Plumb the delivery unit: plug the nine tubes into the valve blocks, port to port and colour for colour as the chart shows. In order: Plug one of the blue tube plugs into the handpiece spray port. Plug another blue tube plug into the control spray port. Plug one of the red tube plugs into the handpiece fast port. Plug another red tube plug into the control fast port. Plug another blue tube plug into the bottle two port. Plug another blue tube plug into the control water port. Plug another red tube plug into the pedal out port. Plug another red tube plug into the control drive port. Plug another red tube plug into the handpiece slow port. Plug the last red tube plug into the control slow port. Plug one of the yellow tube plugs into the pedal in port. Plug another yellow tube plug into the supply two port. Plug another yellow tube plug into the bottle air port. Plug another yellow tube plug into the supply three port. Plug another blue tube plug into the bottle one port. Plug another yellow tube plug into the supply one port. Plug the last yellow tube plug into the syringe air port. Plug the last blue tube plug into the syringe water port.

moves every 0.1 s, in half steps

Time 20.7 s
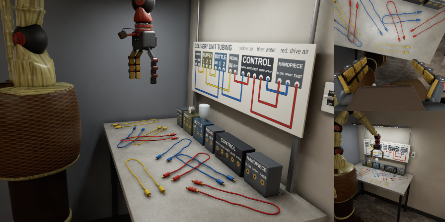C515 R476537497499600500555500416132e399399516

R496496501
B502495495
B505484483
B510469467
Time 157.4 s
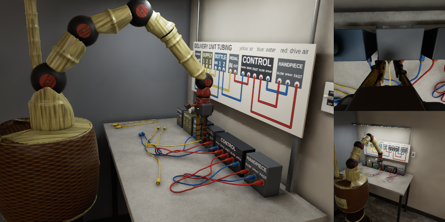C515 R542614553502600500534500406023e467472528

hold
R496486498
R492466497
R479450489
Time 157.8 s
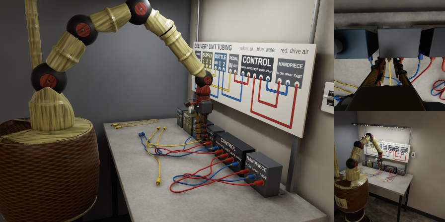C515 R541610553502600500534500406023e466470528

R460442479502502500500
R447450458500512500500
R443466434500530500500
R444484414500548502500
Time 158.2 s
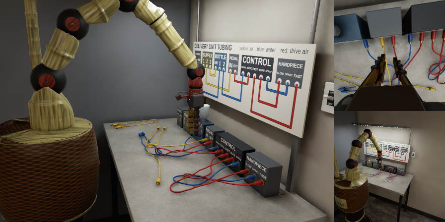C515 R530601543503600500519500402024e457459522

R445490404500562504500
R447492401500570502500
R447494403500574502500
R447494405500578502500
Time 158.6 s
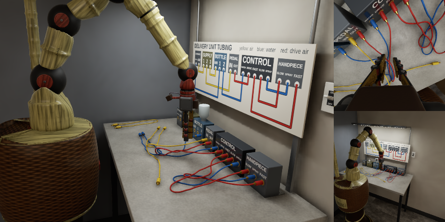C515 R519600522502600501468501405024e450453512

R450496409500578502500
R450498411498578502500
R452502411498578502500
R450506407500578502500
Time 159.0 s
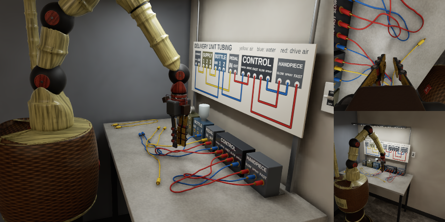C515 R509601504501600500421501438023e444449503

R447508405500576502500
R447510405500570502500
R448514407498562502500
R454516417498548500500
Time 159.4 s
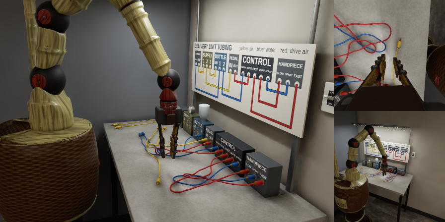C515 R498604484500600501401500483023e440447493

R461512434498530500500
R475508458498516500500
R487502483
hold
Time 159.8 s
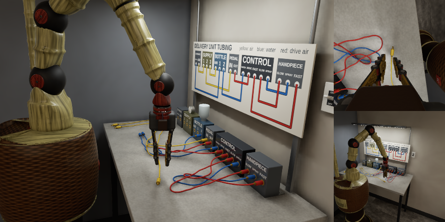C515 R494606476500600501400500494024e439448488

hold
hold
hold
hold
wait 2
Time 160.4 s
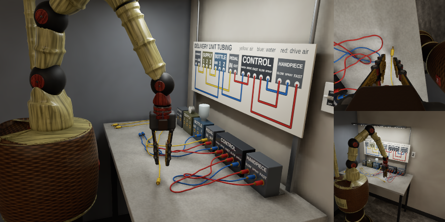C515 R494605476500600500400500493024e439448488

R492514503500506500500
R488534503500512500500
R484552501500520500500
R486558501498522500500
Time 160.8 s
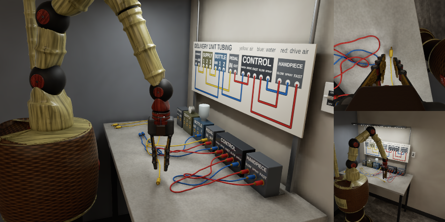C515 R493612476500600500400500502024e443451487

R488556501498516500500
R494544500
R496530500
R498518500
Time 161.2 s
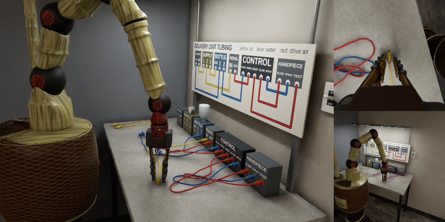C515 R491623476499600500400500509023e450458486

R498508502
hold
R496498502500500500490
R496498500500500500490
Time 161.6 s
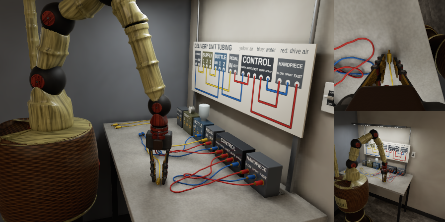C515 R491624476500600500400500509024e450459486

R496498500500500500476
hold
hold
hold
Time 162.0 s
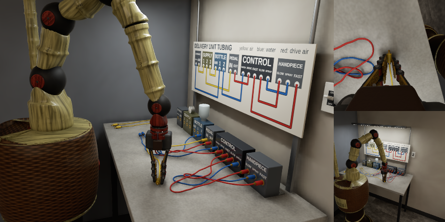C515 R491624476500600500400500509014e450459485

hold
hold
hold
hold
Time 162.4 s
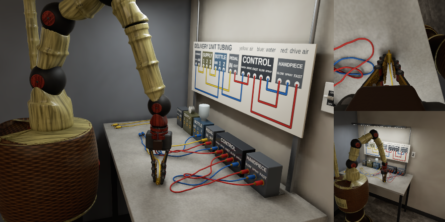C515 R491624476500600500400500509013e450459485

hold
hold
R498476502
R498452502
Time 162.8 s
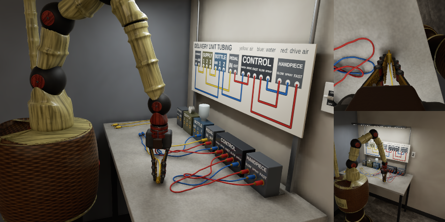C515 R491621476500600499400500509012e449458486

R498424502500494500500
R498410506500486500500
R502408526500478500500
R506420552500472502500
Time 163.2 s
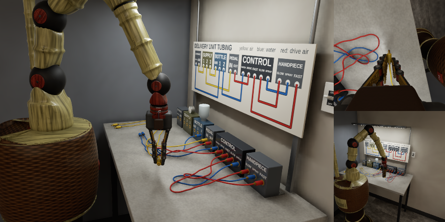C515 R491604480501600499400501497012e437447490

R510448582500468502500
R515474601502464502500
R514492611502460502500
R514496611502458500500
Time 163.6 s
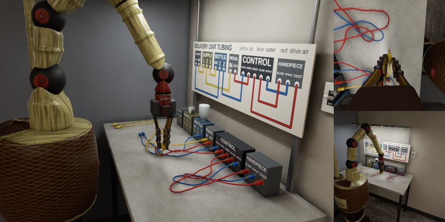C515 R494599501500600498404499471012e434444499

R512496611504454500500
R510496612504454500500
R512496611502452500500
R514496611502450500500
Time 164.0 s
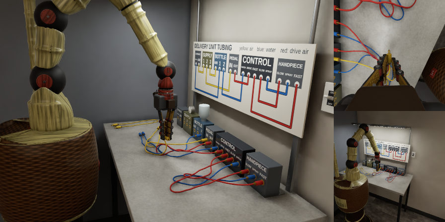C515 R497598524500600498420499440012e435445510

R514498611504448502500
R512498609504448502500
R512498609502448500500
R512496609502450500500
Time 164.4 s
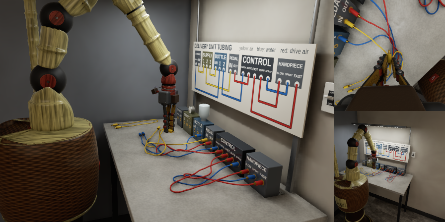C515 R500598547500600498448499415012e438448521

R514496609502450500500
R514496609504450502500
R513498607504452502500
R513496607502452500500
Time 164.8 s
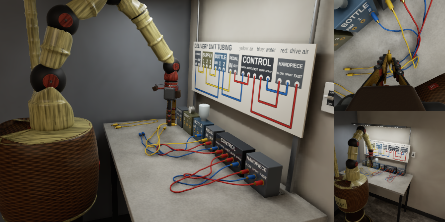C515 R503598570499600499481499402012e441452532

R511496607502454500500
R511496607502456500500
R513496607502460500500
R515496607502464500500
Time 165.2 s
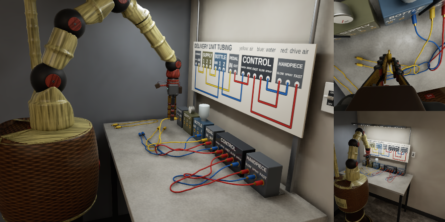C515 R506598593499600498512498401012e443458544

R519510601504466500500
R524526589504470500500
R528546558502478500500
R532556532502486500500
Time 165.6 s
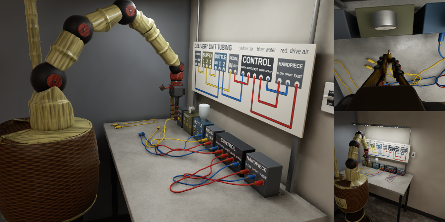C515 R512605610499600498531499405012e449469555

R529552512504492498500
R522538502
R516524501502500498500
R514516501
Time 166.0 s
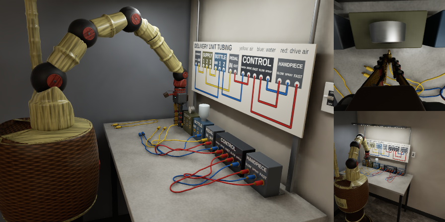C515 R516613612499600499533500406012e454477558

R510506501
hold
hold
hold
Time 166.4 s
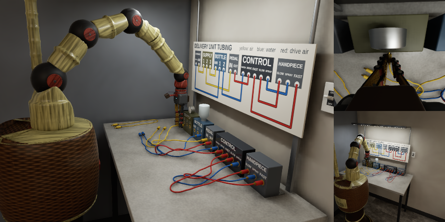C515 R517614612500600500533500406012e455478559

Re513508511
hold
R498498498
hold
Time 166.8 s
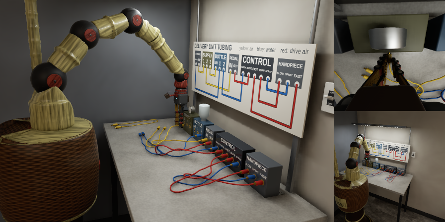C515 R517614612500600499533500406012e455478559

R502494498
R508490499
R512490501
R514492503
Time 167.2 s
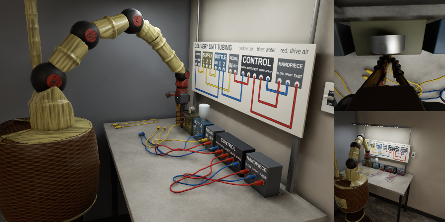C515 R519614613500600499533500406012e456478559

R516494503502500498500
R518496503
R522494504
R524494506
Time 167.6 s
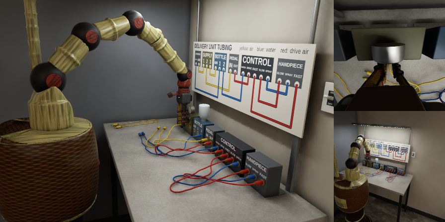C515 R522614614499600499533500406012e457481560

R522496506
R516494503
R504494500
R496494496
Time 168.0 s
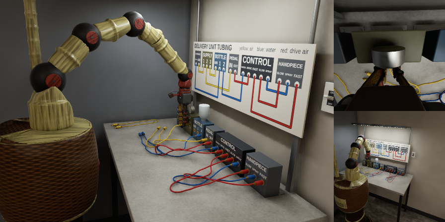C515 R523614614499600500533500406012e458482560

R494494496
R494494494
R494494494500500500500
hold
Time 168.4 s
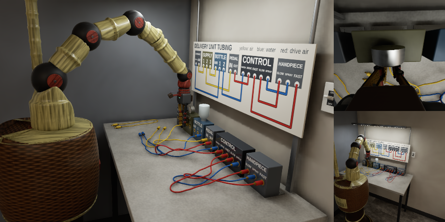C515 R523614614500600500533500406012e457480560

R496494496500500500511
hold
R498494496
hold
R496490496
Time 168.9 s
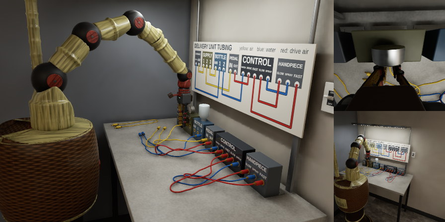C515 R522614614500600500533500406016e457480560

R494476496
R490462495
R481450491
R469450492500498500500
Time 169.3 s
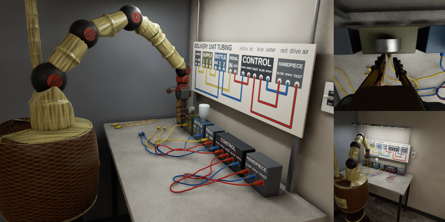C515 R519606613501600500534500406023e454475558

R460464505500488500500
R453482521500474500500
R452496533498456502500
R456500537498440502500
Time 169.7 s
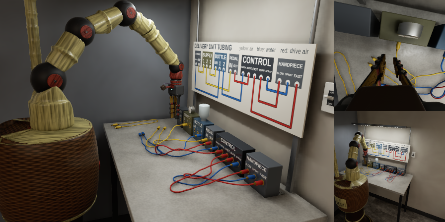C515 R510603618500600500555500417023e449471559

R460502537500432500500
R462500535502432500500
R462500535500434500500
R462502535500438500500
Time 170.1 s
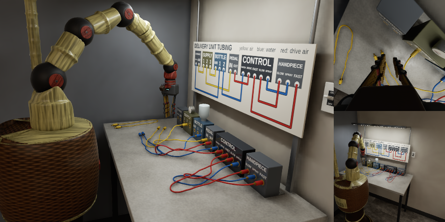C515 R502604626500600499588500453023e445471563

R464504537500452502500
R468502532500468502500
R479500517500484500500
hold
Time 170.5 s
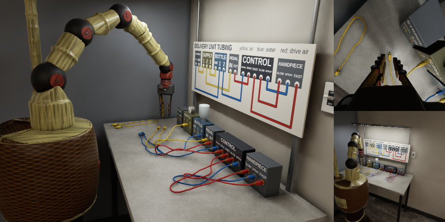C515 R497606632500600499596500473023e442473567

R498496496502500500500
R500496496
hold
hold
hold
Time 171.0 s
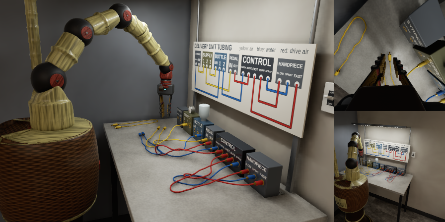C515 R497605632500600500596500472023e442473567

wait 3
R500496496
R500496494
hold
hold
